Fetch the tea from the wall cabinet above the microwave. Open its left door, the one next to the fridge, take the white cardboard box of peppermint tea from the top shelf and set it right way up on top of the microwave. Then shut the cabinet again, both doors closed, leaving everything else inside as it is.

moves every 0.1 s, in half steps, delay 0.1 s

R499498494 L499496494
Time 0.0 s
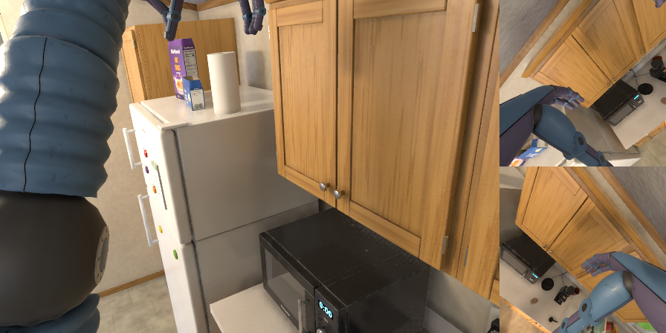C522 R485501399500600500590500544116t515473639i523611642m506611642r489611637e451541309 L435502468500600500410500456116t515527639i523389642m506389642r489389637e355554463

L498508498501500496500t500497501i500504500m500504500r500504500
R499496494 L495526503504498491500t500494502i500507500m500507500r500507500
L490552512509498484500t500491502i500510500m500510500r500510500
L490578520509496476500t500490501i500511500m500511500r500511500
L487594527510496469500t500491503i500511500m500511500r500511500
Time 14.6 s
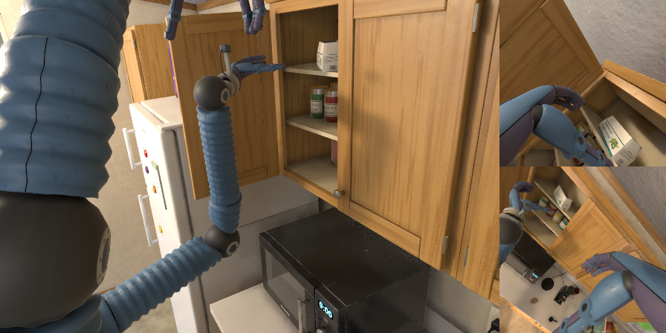C522 R485501399500600500590500544116t515473639i523611642m506611642r489611637e450541308 L513525504593491537538509408112t515522641i523395643m506395642r490394638e464654483

hold
hold
hold
hold
L498494492
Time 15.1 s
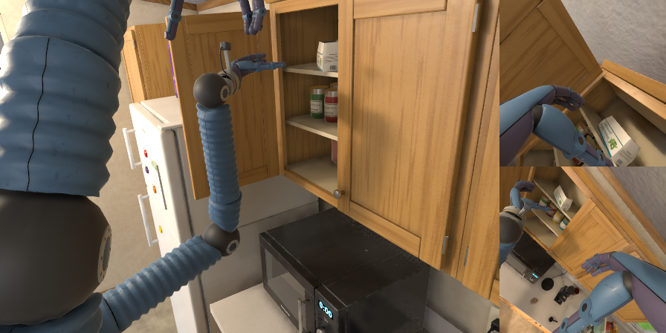C522 R485501399500600500590500544116t515473639i523611642m506611642r489611637e450541309 L513525505593492537537509408112t515522641i523395643m506395642r490394638e464652483

L498492490
hold
L497494495
hold
hold
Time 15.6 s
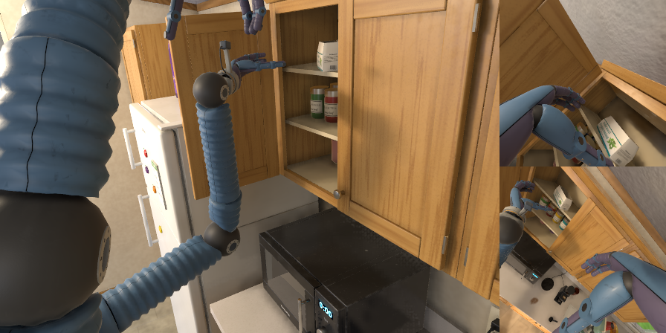C522 R485501399500600500590500544116t515473639i523611642m506611642r489611637e450541309 L513524504593492537537509408112t515522641i523395643m506395642r490394638e464652482

L499496494
L502494502t500503499i500497500m500497500r500497500
L512494518500500502500t500505498i500494500m500494500r500494500
L522492540499500504500
L533490563499500506500
L541488575500502508500e486484513
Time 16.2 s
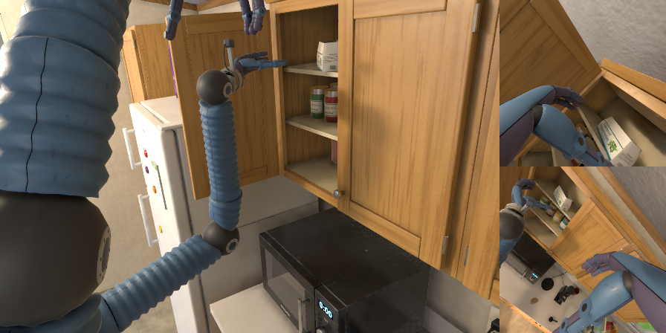C522 R485501399500600500590500544116t515473639i523611642m506611642r489611637e450541309 L517524511593494536537509407116t515526639i523389643m506389642r490389638e463650483

L551488580500506508500e484482513
L557488572499510504500e491482506
L565492562500516502500e495486503
L562492547500518502500e498488498
L549494531500516502500
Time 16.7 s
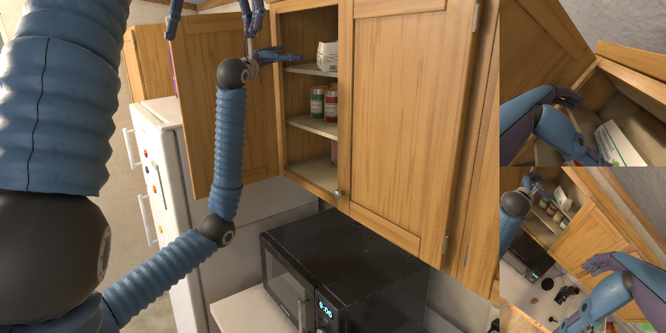C522 R484501399500600500590500544116t515473639i523611642m506611642r489611637e450541309 L531522530596499529529510405116t515527639i523389643m506389642r490388638e460645485

L529496515500510500500
L511494502
hold
hold
hold
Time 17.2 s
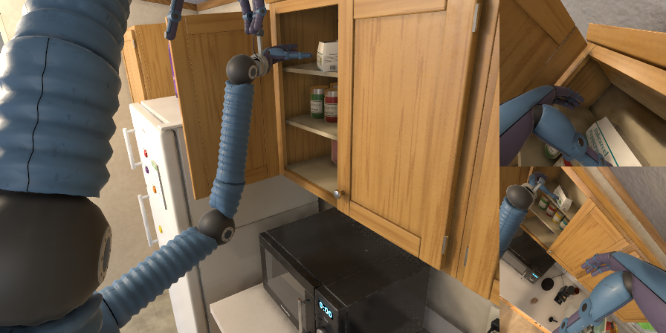C522 R485501399500600500590500544116t515473639i523611642m506611642r489611637e450541308 L538522534598500522522510403116t515527639i523389643m506389642r490388638e461643484

hold
hold
hold
hold
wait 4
L517496495500502500500
